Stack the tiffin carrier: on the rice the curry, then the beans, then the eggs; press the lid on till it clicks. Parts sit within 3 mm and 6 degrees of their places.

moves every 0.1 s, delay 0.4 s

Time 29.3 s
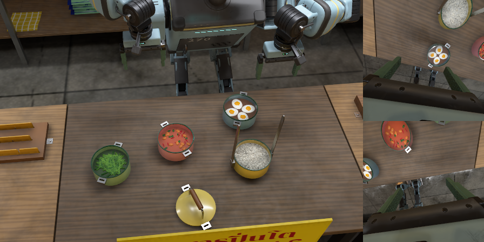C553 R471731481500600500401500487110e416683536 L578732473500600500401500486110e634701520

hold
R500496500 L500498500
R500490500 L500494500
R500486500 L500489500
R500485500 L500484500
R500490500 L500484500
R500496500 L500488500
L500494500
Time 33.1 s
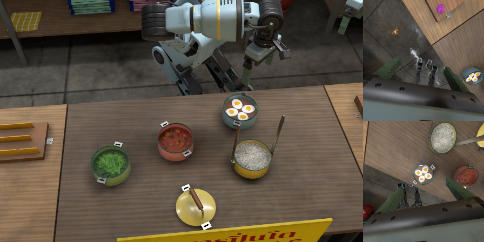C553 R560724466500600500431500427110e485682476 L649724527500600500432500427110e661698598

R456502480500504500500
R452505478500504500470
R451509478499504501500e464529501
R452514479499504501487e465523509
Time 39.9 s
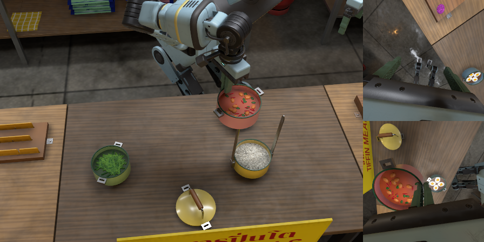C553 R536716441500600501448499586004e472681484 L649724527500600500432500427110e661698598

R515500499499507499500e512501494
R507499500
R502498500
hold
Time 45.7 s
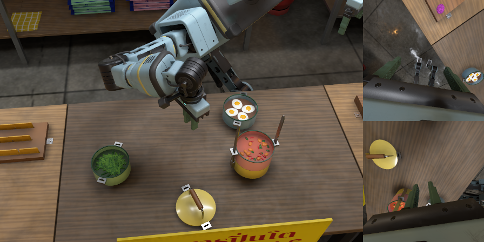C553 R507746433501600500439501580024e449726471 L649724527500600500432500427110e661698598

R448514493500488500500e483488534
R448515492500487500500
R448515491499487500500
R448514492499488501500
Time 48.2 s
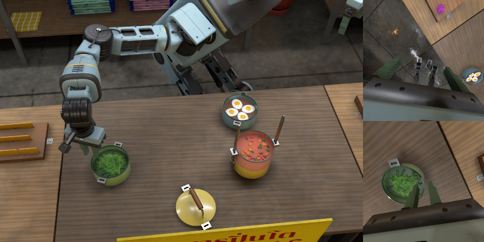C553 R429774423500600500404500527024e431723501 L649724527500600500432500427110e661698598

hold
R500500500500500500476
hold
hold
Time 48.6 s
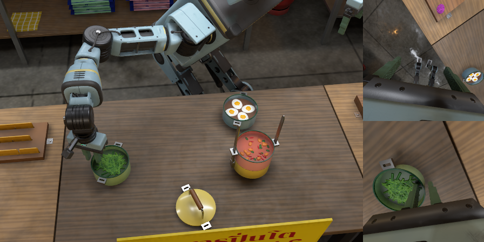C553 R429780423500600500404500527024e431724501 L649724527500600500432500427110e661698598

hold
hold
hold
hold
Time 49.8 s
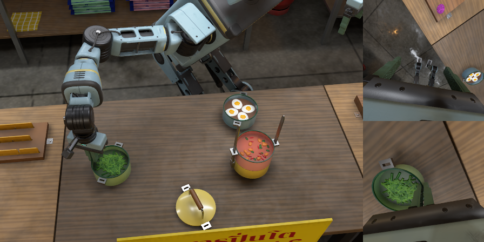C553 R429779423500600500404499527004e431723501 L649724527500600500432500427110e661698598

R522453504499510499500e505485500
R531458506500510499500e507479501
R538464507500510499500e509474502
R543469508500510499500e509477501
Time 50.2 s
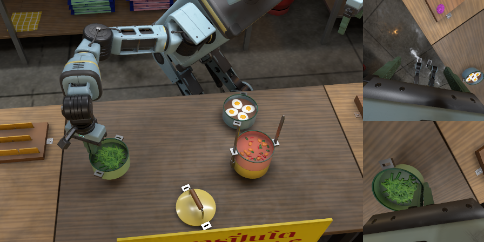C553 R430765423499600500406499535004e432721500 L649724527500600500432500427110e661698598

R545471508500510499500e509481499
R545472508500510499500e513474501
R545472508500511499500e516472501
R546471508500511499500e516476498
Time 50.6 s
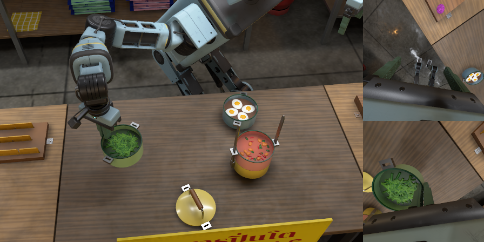C553 R448747426499600500414499551004e436709501 L649724527500600500432500427110e661698598

R545472507499510499500e516479496
R544472507499510499500e517479496
R545472508500510499500e518482493
R547474508500510499500e520482493
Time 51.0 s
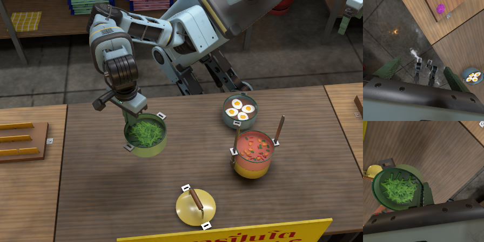C553 R465736429499600500422499563004e441700501 L649724527500600500432500427110e661698598

R548477507499510499500
R549480507499511499500e523483492
R551484507499511499500e522488487
R552489506499510499500e523490485
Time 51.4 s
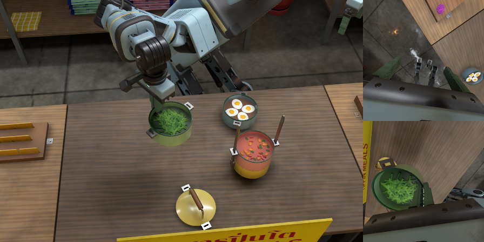C553 R485724432499600501433499574004e449691498 L649724527500600500432500427110e661698598

R553493505499510499500e524494482
R552496505500510499500e525497480
R553499504500511499500e527496481
R553500504499511499500e529498481
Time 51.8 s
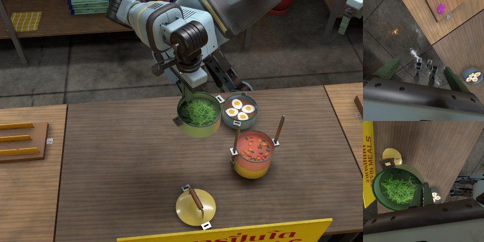C553 R511716435499600500447499585004e462682492 L649724527500600500432500427110e661697598

R552500505499510499500e530501480
R548501504499509499500e530500483
R543500503499508499500e529500486
R531500502499506499500e521500491
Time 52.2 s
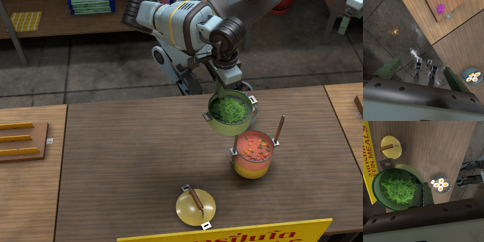C553 R534716437499600501462499592004e475680482 L649724527500600500432500427110e661698598

R519499501499504499500e512501494
R508498501
R502499500
hold
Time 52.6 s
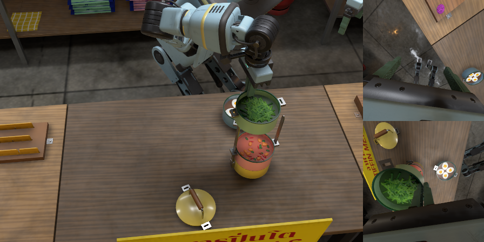C553 R553717439499600501473499596004e488680476 L649724527500600500432500427110e661698598

hold
hold
R500505500498500500500
R501513500
R500523500
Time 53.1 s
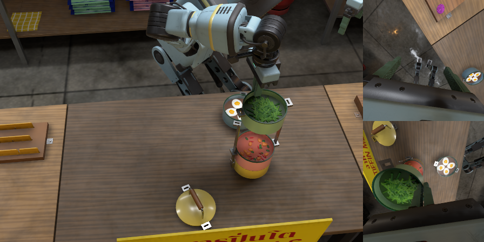C553 R555717439500600501475499597004e489681475 L649724527500600500432500427110e661698598

R500529500499499499500
R501526500
R500519500499500500500
R500516500
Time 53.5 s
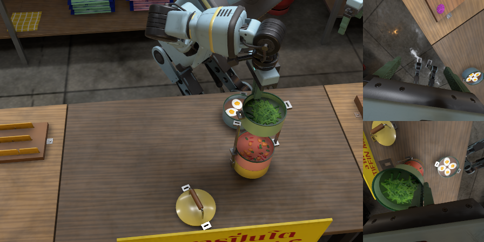C553 R555721439500600499475500597004e489681474 L649724527500600500432500427110e661698598

R500517500
R500526500
R500534500
R500535499
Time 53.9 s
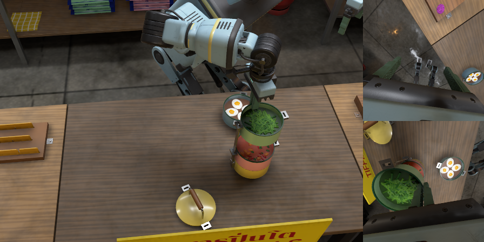C553 R555734439500600499474501597004e486685472 L649724527500600500432500427110e661698598

R501529499
R501520500
R500511500
R500504500
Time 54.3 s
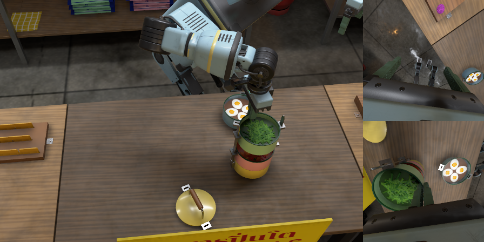C553 R555746439500600499474501597004e484688469 L649724527500600500432500427110e661698598

R500500500
hold
hold
R500501500500500500520
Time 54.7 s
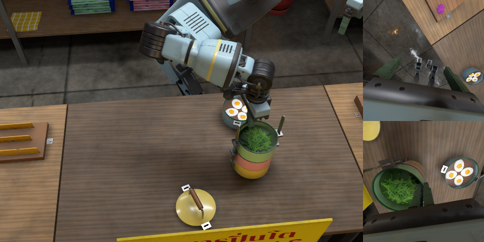C553 R556754439500600499474501597004e484691467 L649724527500600500432500427110e661698598

hold
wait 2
R500496500
R500490500
R501481502500499500500
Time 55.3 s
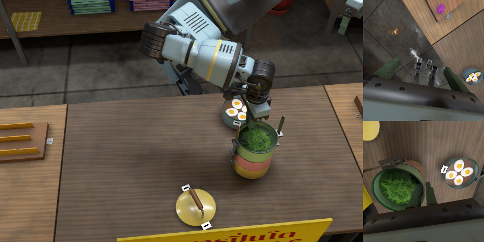C553 R556754439499600499474500597020e484691467 L649724527500600500432500427110e661698598

R502472506500497499500
R505474514500492499500
R509488524500486500500
R512498530500483501500
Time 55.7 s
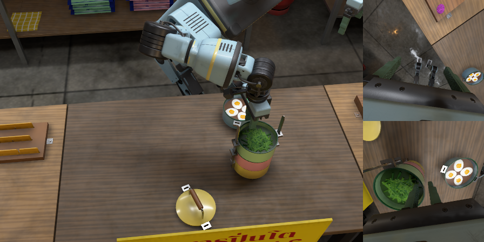C553 R556752439500600499474501597024e484690467 L649724527500600500432500427110e661698598

R512501531500482501500
R512501531500481500500
R512501531500481500500
R512503529501482500500e508499499
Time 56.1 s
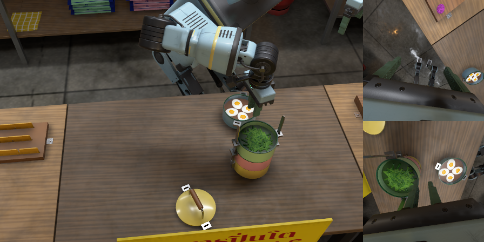C553 R558743445501600499462501593024e484687470 L649724527500600500432500427110e661698598

R510508525501482500500e508502496
R507517518500482500500
R505526511500482500500
R503532507501482500500
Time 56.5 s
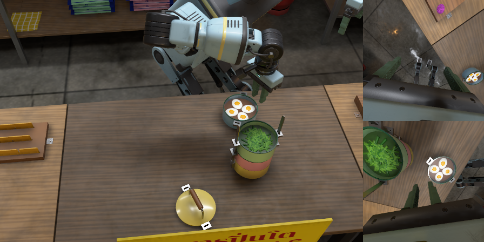C553 R564743459500600499438501578024e487684471 L649724527500600500432500427110e661698598

R503533505500481500500
R502531505500482500500
R502528506500484500500
R502523505500487500500
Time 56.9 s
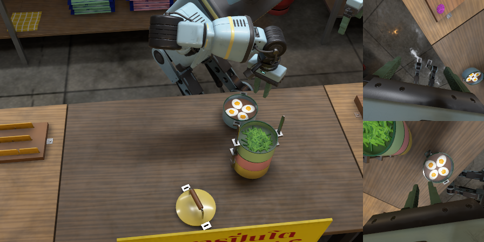C553 R568752468500600499416501555024e491687468 L649724527500600500432500427110e661698598

R501515503500492500500
R501509501500496500500
R500503500500498500500
hold
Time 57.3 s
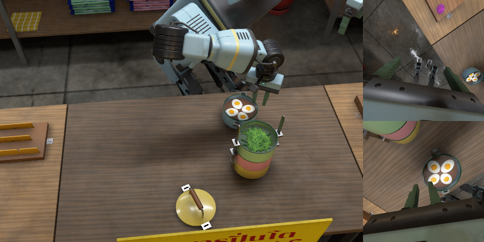C553 R569766470500600499405500531024e494691464 L649724527500600500432500427110e661698598

hold
hold
hold
hold
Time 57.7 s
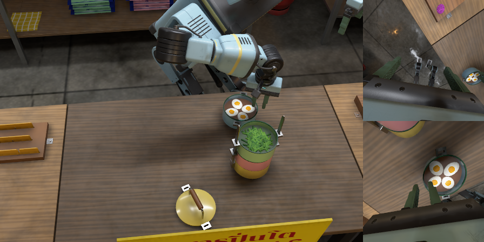C553 R569769471500600499403500525024e495692463 L649724527500600500432500427110e661698598

hold
R501500499
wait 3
R500505501
R500511501
R500518501501500500500
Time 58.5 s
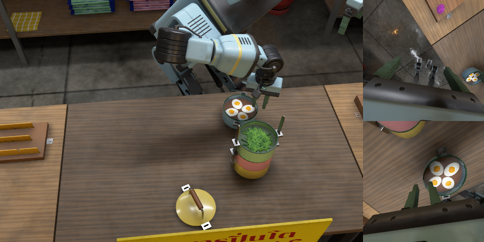C553 R569769470500600499403500525024e495692463 L649724527500600500432500427110e661698598

R500523502
R501520501
R501513500
R500507500
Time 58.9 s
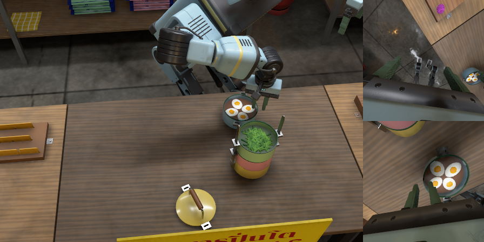C553 R569772471500600499403500525024e496692463 L649724527500600500432500427110e661698598

hold
hold
R500499500500500500476
hold
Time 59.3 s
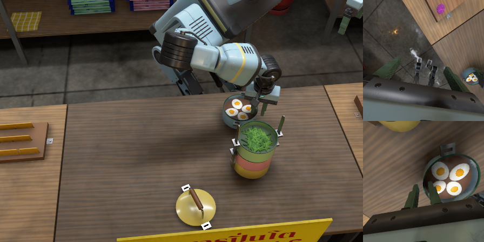C553 R569780471500600500403500525024e499694461 L649724527500600500432500427110e661698598

R500500500
hold
hold
hold
hold
